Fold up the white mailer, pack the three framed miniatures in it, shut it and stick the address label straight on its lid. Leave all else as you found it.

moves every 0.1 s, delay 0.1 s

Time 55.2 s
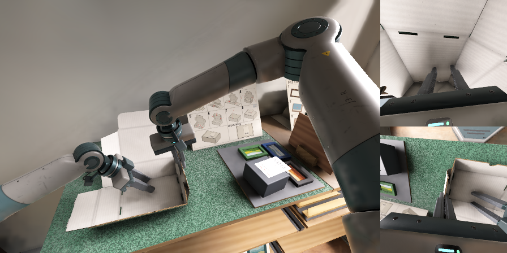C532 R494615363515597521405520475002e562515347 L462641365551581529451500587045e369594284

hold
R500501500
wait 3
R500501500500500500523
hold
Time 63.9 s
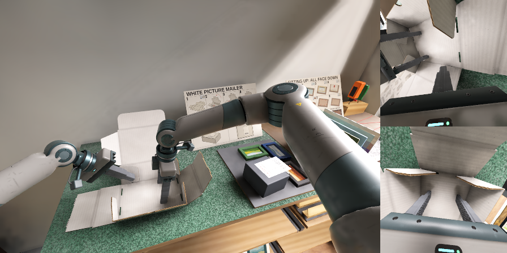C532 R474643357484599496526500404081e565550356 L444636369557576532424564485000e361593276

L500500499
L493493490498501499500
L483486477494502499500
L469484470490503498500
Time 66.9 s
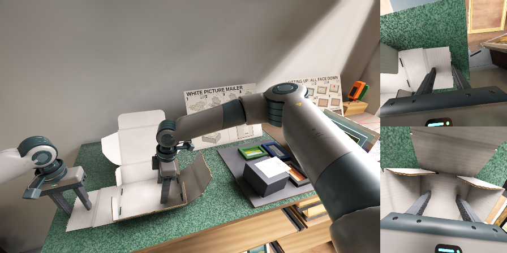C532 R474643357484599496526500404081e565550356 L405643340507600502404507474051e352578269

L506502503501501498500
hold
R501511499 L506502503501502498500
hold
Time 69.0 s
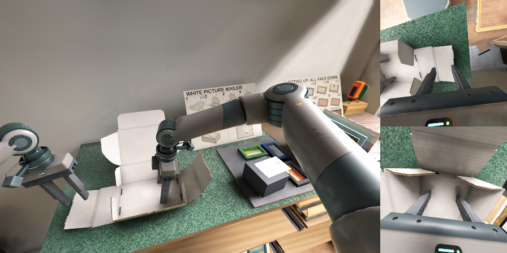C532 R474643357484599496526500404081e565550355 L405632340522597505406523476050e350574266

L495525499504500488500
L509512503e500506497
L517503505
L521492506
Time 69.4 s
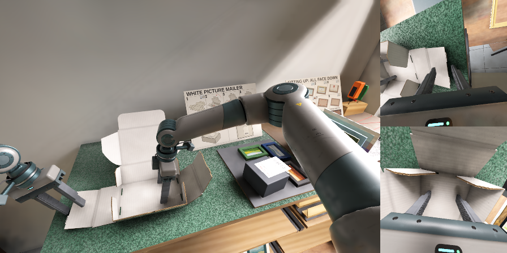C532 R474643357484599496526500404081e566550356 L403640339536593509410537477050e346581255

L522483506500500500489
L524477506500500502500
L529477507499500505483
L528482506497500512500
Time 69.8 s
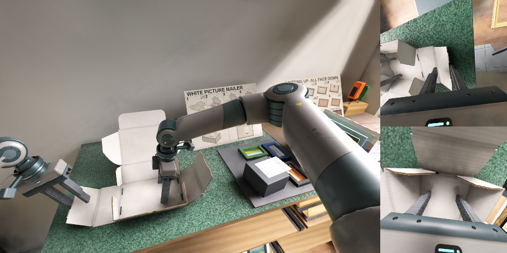C532 R474643358484599496526500404081e566550356 L410635341535593509410536477025e347579259

L523487505494500520489
L516493504493500526500
L511496503493500528488
L506498502495500522500
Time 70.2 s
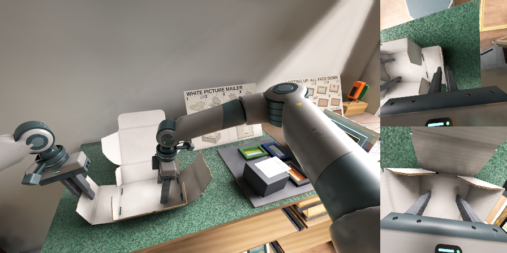C532 R474643357484599496526500404081e565550356 L416631343515599504404515475002e353575272

L504497501498500514500
L504489501503500509500
L506480502508500508500
L511473503513501510500
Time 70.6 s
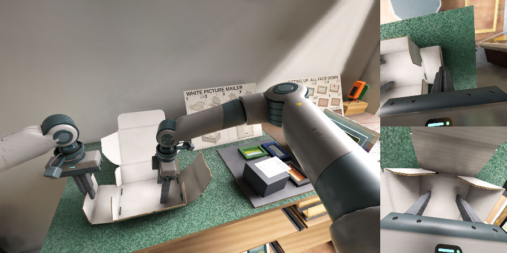C532 R474642357484599496527500404081e565550355 L418629343498600500403498475002e360570282

L515471505516501512500e506479510
L518472506515501512500
L521474507512501511500e518472521
L525477507508501510500
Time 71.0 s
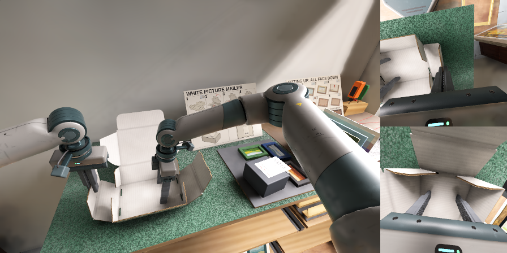C532 R474642357484599495528500404081e565550355 L423621344488599511404491475002e362565286

L527479507505501510500e527468527
L529482507503501509500e531466528
L529485507502502508500e532464526
L522489506502502506500e525473519
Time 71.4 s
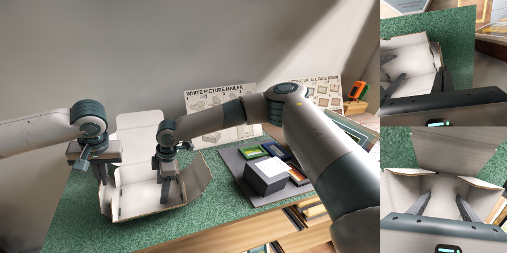C532 R474642357484599495528500404081e565550355 L431615346479597513405483475002e371556294

hold
R502512501 L506495501
hold
hold
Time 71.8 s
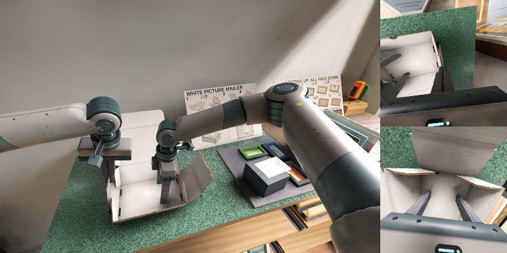C532 R474642357483599495528500404081e565550355 L435614347476596513405480475002e377550299

L500500500500500500500
hold
hold
hold
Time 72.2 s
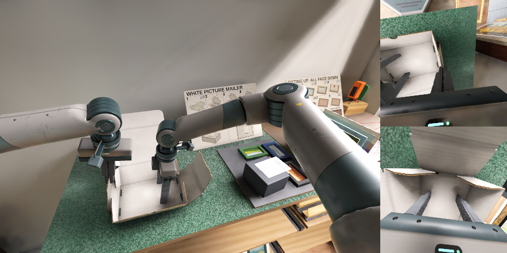C532 R473643357483599495528500404081e565550355 L435614347476596513405480475002e377550299

hold
L501498500500500500523
hold
hold
hold
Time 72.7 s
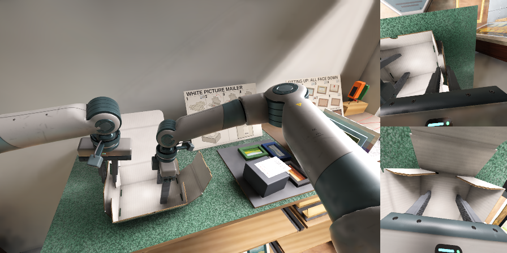C532 R473643357483598495528500404081e565550355 L435614348476596513405480474025e377550299

L497496500501501498512
L490482498500501490500
L479469495499501481506
L466468492502500478500
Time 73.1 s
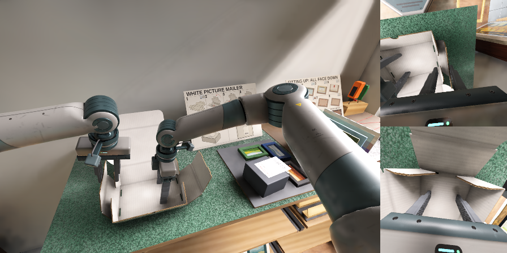C532 R473643357483598495528500404081e565550355 L434612347479597513405482475037e374550297

R503505501500502500503 L454477490507499480503
R505487501 L445489489512499484500
R508466502500502500506 L440498489516499487504
R509445501e513468495 L439504489517499489500e449522415
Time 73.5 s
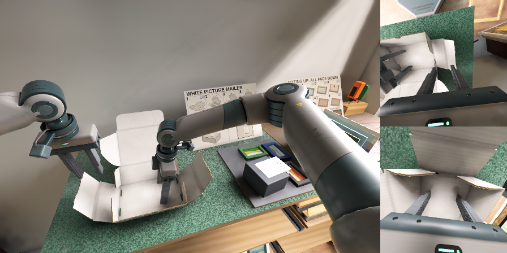C532 R474642357483598495527500404084e566550355 L422604345501598519403505475046e357551279

R511435501500501499510e512463494 L443510491518498489500e457523417
R517440503501501497500e511465493 L453523499515498487500
R525450509501501494520e510470493 L465536509512498486500
R537464516502501489500e508473493 L477550519510498484500
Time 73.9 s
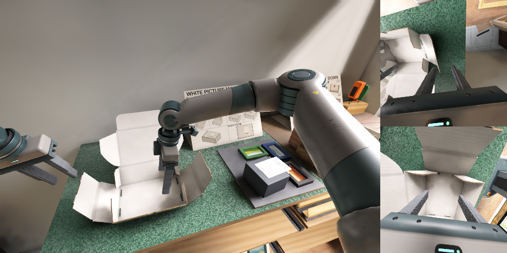C532 R477625358484599496526500403098e571540353 L403607342513592536406523476050e342559252

R543479520503501486504e506478494 L486551522508498485500
R538497516503501488500e503489497 L492538516506499490500
R527509511502500491500
R516511505
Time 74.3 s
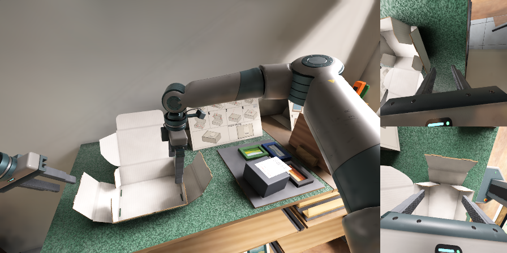C532 R489616363496600499525500403122e574532351 L397622348527585545411540477050e340569242

R508507502501500498500
hold
hold
hold
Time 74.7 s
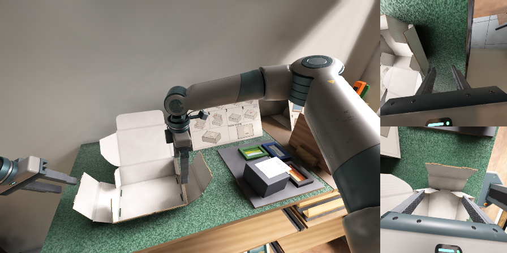C532 R492619364500600500525500403122e575533351 L396624349528584546412542478050e340570241

hold
hold
R501500499
hold
R501500498
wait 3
R500505499500499500500
R499511499
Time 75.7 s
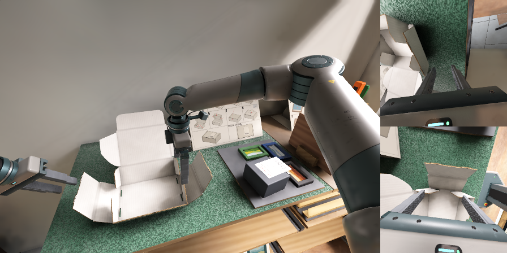C532 R492619364500600500525500403122e575532351 L397624349528584546412542478050e340570242

R498515499500498500500
R498516499
R499512498
L502500499
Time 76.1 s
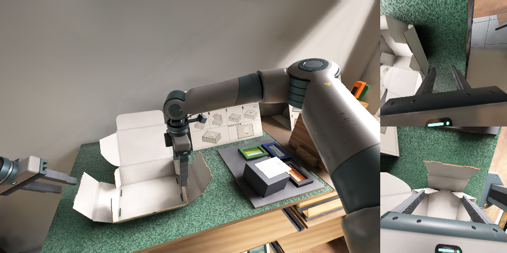C532 R492622364500600500526500404122e574534352 L397624349528584546412542478050e340570242

R502511497 L504501500500499500500
R502513496497499499475 L506501500
R502516494 L508500499
R502519493497499499460 L509499498500499500500
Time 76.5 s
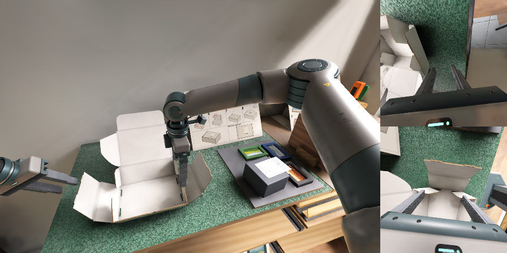C532 R491622365499600502527502404116e574535352 L397624349528584546412542477050e340570243

R502520493497500499475 L509499497
R502520494 L508500498500498500500
R502519495 L506500499
hold
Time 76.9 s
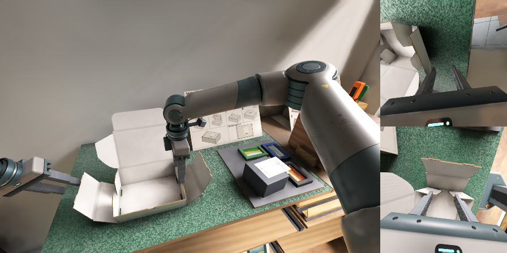C532 R491624364499600502527502404069e573536353 L399624349527584547412542476050e340570243

hold
R503519496498500499480
hold
L501499500
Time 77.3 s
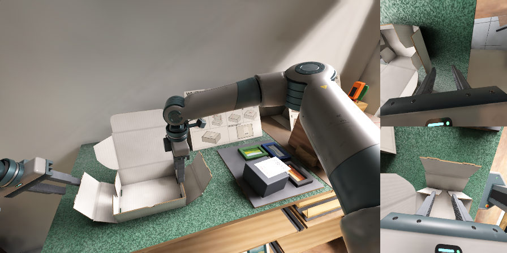C532 R491625363500600501527501404047e573537353 L400624348527584547413542475050e340570244

hold
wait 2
L511498504503499496500
L522496508506498493503
L531495510509496491500
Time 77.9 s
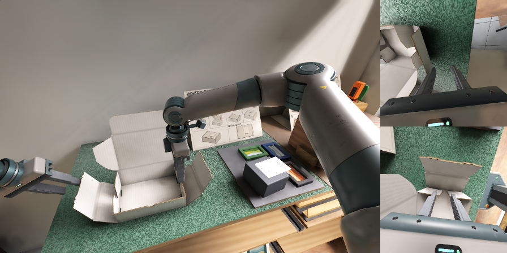C532 R491625363500600501527501404047e573537353 L401623349528584547413543475050e340570243

L535494511510496490504
L536494512511496489500
L536494513511496489505
R502514498 L536496514511495490500
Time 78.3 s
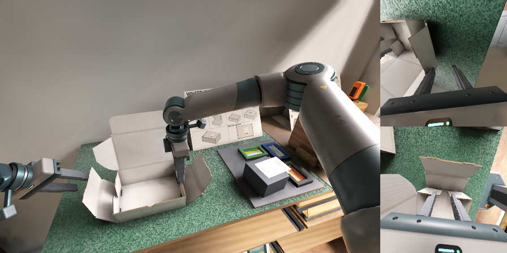C532 R491625363500600501527501404047e573537353 L411622352534575557419554477055e340574244

R502516498498500499491 L538498515511494491503e507519512
R502517499 L539502516510494492500e510525516
R501516499499500500488 L540506516510494493500e513531518
L537510515509493496500e517537520
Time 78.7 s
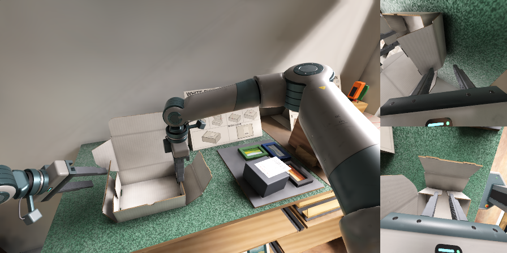C532 R491626363500600501527501404036e573537353 L420621356537565566426564479063e342580247

L534513513509493500500e520538522
L527515511508493506500
L521517509506493511500
L514516507504493516500
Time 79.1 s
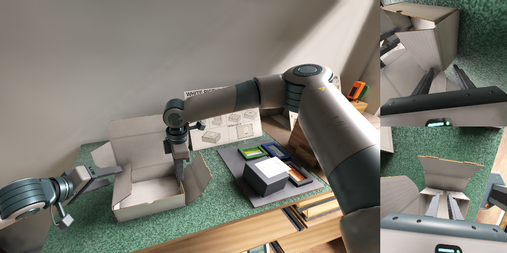C532 R491627363500600501527501404024e573538353 L433624361533556576429568480063e348592253

L508515505502493521494
L503513503502494524500
L499512502501495527492
R502511500499499499500 L497510500501496528500e523502535
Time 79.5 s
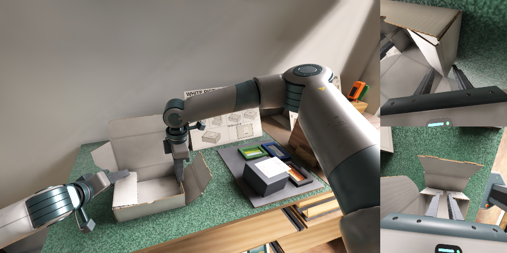C532 R490627363500600501527501404024e572538353 L436628363516557580419554477057e355599263

L496510500500496528490e523500535
L494509499499497528500e522498533
L494509499498498528490e522498531
L493512499498498526487e520500526
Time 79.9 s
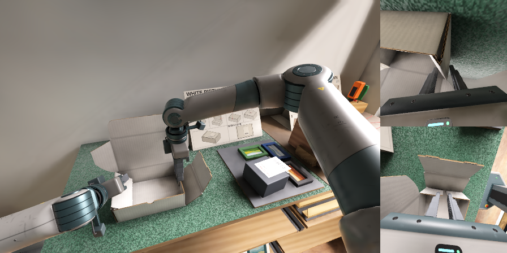C532 R491627363500600500527500404024e572538353 L435631363497558581409532475040e362599273

L493515499499499523486e518502520
L494518499499499516500
L495521500499499509491
L496520500498499504492
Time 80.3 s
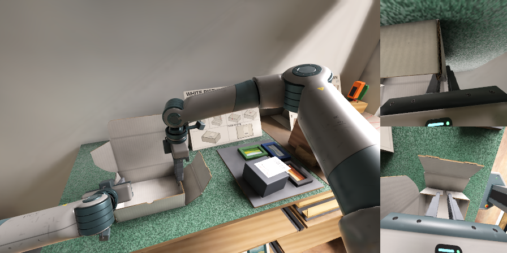C532 R490627363500600500527501404024e572538353 L433634362479555581404503473017e367599280

L498522501498500501500
L499523500
L499524501
L499522501
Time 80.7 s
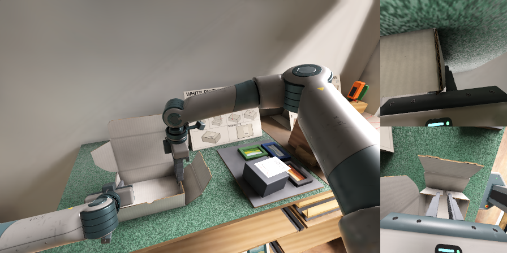C532 R490627363500600501527501404024e572538354 L433637363477555580404500473010e368601281

L499518502502500501497
hold
hold
L500510502504500501495
R502508499 L501507500
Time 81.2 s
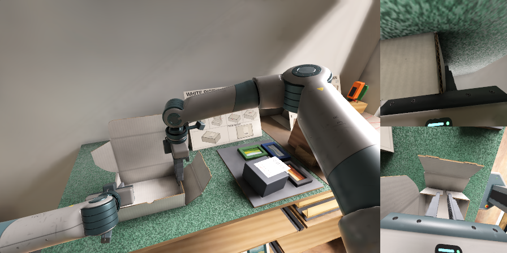C532 R490627364500600501527501404024e572538354 L433639362478558578404500473009e368601281

R506491497499501500500e505490497
R511472495500504500500
R517459494504515503500
R522453496510527506506
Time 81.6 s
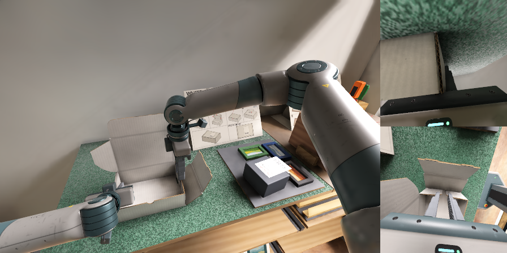C532 R492623362500600500525500403026e574535352 L433639361478558578404500473009e369601280

R528459500513536508500
R533467504514541509511e543473480
R537476510508543512500
R540482514503543516507
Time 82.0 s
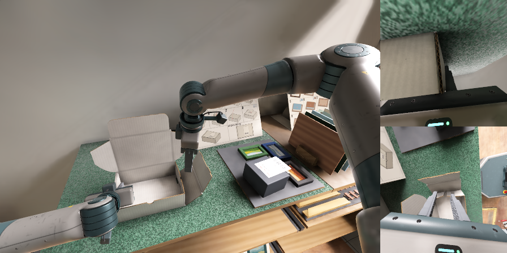C532 R500611362495599513493513401043e586526347 L433639361478558578404500473009e369601280

R544489520498542520500
R547495524496541522500
R549499526495541523500
R547503527495541523500e566530465
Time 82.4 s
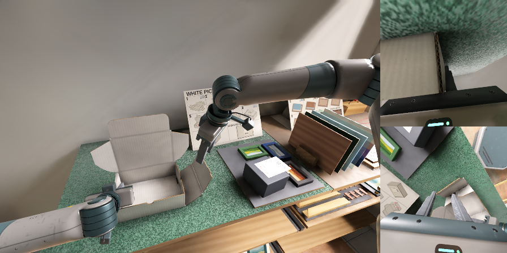C532 R515606368481596520441506419050e607528339 L433639361478558578404500474009e368601279

R538509526494538523500e555530468
R528518524493534522500e542529474
R514529522492529521500
R502537520492524520500
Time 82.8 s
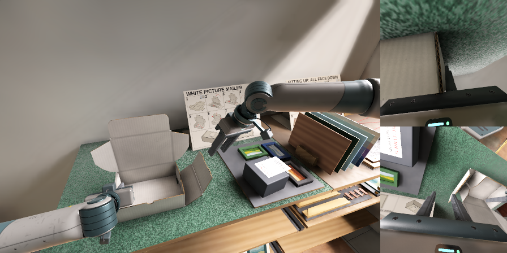C532 R527609377467591524415482450050e626538328 L433639361479558578403500474009e368601279

R491539516492520519500
R483535512494516519500
R474522505497512517500
R467510499500508516503
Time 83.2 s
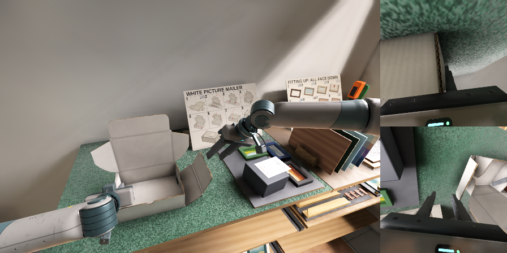C532 R525620382455586525412462471050e630547326 L433639361479559578403500474009e368601279

R461499494502505515500e493508507
R459495491503504514503
R458495490503504514500
R458496490503504514504
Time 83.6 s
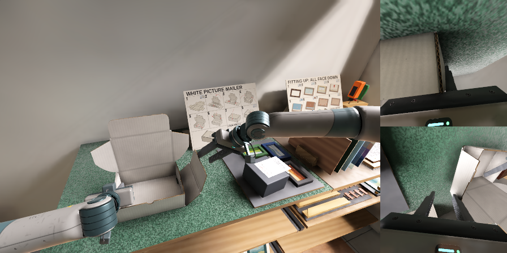C532 R513621381442576530418447477056e628551328 L433639361479559578403500474009e368601279

R458497491504505514500
R458499491505506514503
R458503492505506513500
R460507492505507511500
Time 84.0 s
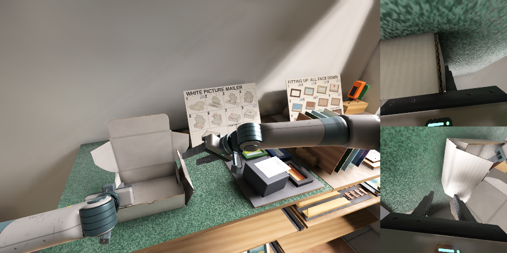C532 R499620378433565537426436479063e625557332 L433639361479559578403500474009e368601280

R463511493507507507500
R468513494508507503500
R474515495510507498500
R480516497511507493497e465524518
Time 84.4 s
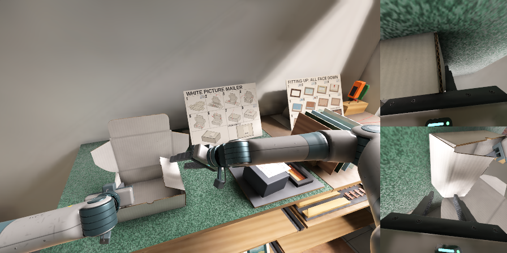C532 R488624376432557546430432480063e618570336 L433639361478559578404500474009e368601280

R486515498513506488500
R492514500514506483494
R497512501515506480500
R501512501515505478493
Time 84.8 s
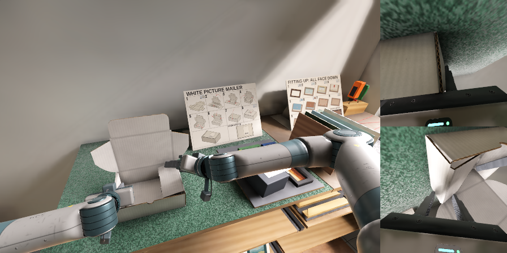C532 R484628376442557559421444477056e608577341 L433639361478559578404500473009e368601280

R503510502515504477500e456498519
R504510502514503476490e456495518
R506509503514503475500e455494517
R507509502513502475490e458494515
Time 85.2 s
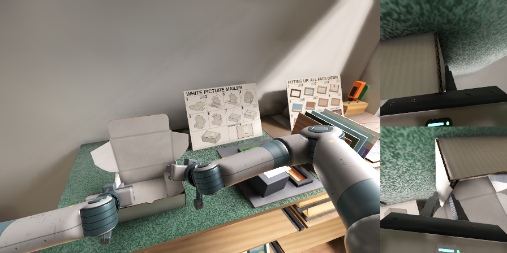C532 R484631376459558570409468473040e595578347 L433639361478559578404499473009e368601280

R508512502512502477487e461498512
R507515502511501480490e466503508
R506517502508501486489e476505505
R505520502504501491490e486508502
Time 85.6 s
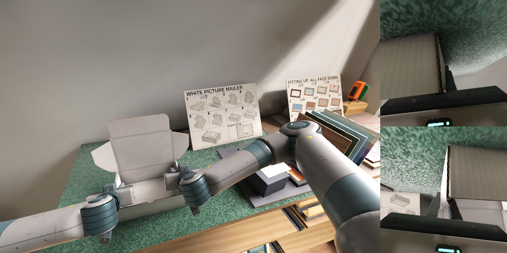C532 R486633377474555579404494472018e582577352 L433639361478559578404500473009e369601280

R504521502500501496491
R502521501499500498500
R501522500
R501524500
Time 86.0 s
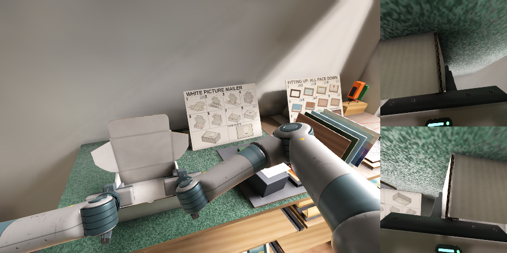C532 R487637378477554581404500473009e578579353 L433639362478559578404500473009e369601280

hold
R501519501
hold
hold
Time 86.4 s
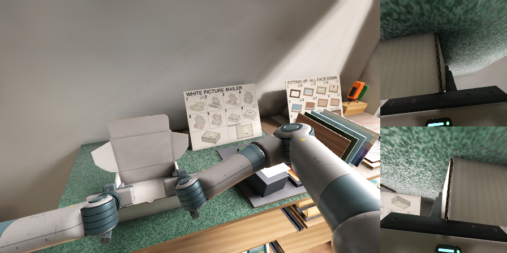C532 R487639377478559578404500473010e579579353 L433639362478559578404500473009e368601281

hold
hold
R501503501 L501500501505499501510e501502500
R502494499505499501520 L502493500505499501521
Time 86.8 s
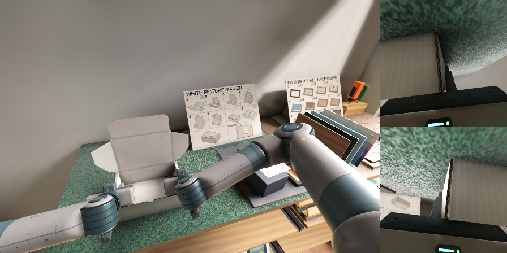C532 R487639377478559578404500473010e579579353 L433639362478559578404500473009e368601281

R503485495503499501500 L502486496503500501500
R504476490500499500500e502484502 L504478491500500500500
R507463481494500498500e503470504 L505465481493500498500
R509453474486500496500e504455504 L506455473486499496500
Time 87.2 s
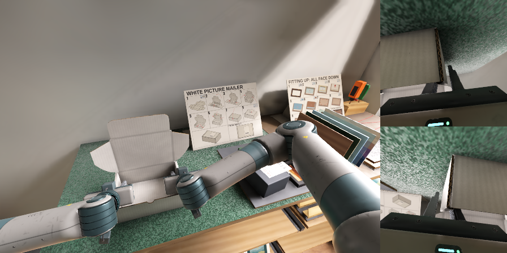C532 R488636374478559577404500473030e580577351 L434636360478558578404500473030e369599280

R513450471479501494500 L504452469479499494500
R518453470473500492510 L500454466474500493506e494447515
R528461472470500491500 L488462464473500493500e479437501
R538469474468500491518 L473470461474500493513e469440484
